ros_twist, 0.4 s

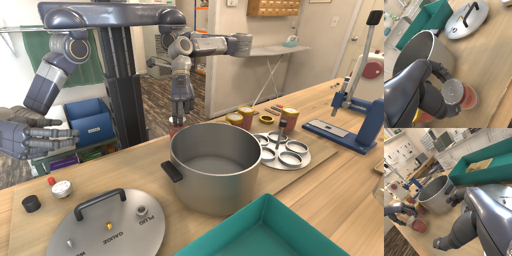R 455 -300 204, -25 91 -34, 96 27 0, 81, tips 15 -1 124, 24 95 125, 6 94 125, -10 40 66, -21 39 59. L 417 30 124, 1 0 -100, -87 50 0, 55, tips 16 -11 125, 24 -81 126, 7 -81 126, -10 -41 63, -22 -40 56. Base. Camera 966 -279 450, -72 48 -50, 55 83 0

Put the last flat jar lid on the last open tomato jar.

right_twist: {linear: {x: 0.000, y: 0.000, z: 0.000}, angular: {x: 0.00, y: 0.00, z: 0.00}}
right_gripper: {position: 0.081}
right_thumb: {thumb_x: 0.000, thumb_y: 0.000, thumb_z: 0.000}
right_index: {index_x: 0.000, index_y: 0.000, index_z: 0.000}
right_middle: {middle_x: 0.000, middle_y: 0.000, middle_z: 0.000}
right_ring: {ring_x: 0.000, ring_y: 0.000, ring_z: 0.000}
right_little: {little_x: 0.000, little_y: 0.000, little_z: 0.000}
left_twist: {linear: {x: -0.002, y: 0.001, z: -0.032}, angular: {x: 0.00, y: 0.00, z: 0.03}}
left_gripper: {position: 0.054}
left_thumb: {thumb_x: -0.001, thumb_y: 0.006, thumb_z: 0.000}
left_index: {index_x: 0.000, index_y: -0.002, index_z: 0.000}
left_middle: {middle_x: 0.000, middle_y: -0.002, middle_z: 0.000}
left_ring: {ring_x: 0.000, ring_y: 0.000, ring_z: 0.000}
left_little: {little_x: 0.000, little_y: 0.000, little_z: 0.000}
cmd_vel: {linear: {x: 0.000, y: 0.000}, angular: {z: 0.000}}
